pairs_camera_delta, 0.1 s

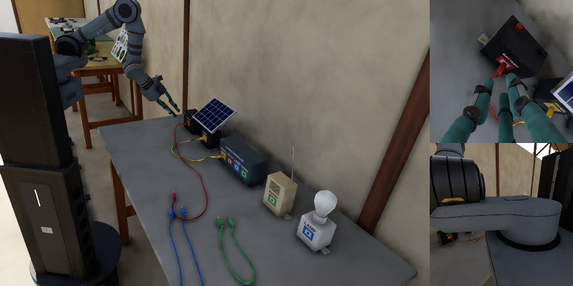R -202 -154 1439, 52 57 64, 74 -68 0, 24. Base. Camera 690, 7 -87 -48

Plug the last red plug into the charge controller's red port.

position x=+0 y=+0 z=+0 | base forward=-5 left=-3 turn_left=+0.0
